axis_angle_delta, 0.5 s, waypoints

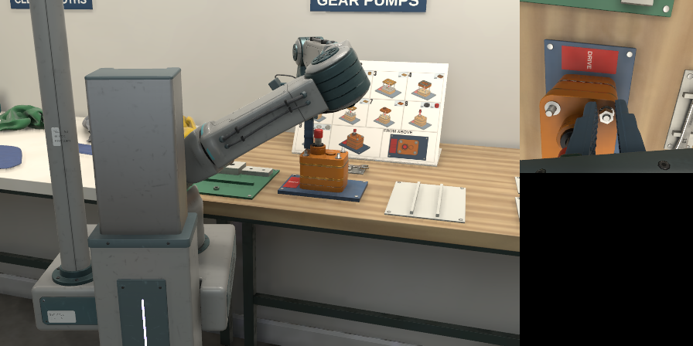R 375 -304 104, 0 0 -100, 99 -12 0, 17. Camera -1068 -212 492, 95 2 -31, 2 -100 -1

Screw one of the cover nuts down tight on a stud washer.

position: 0.1 -0.1 0.0; rotation: 0.00 0.00 -1.00 17.3; gripper: 0.0
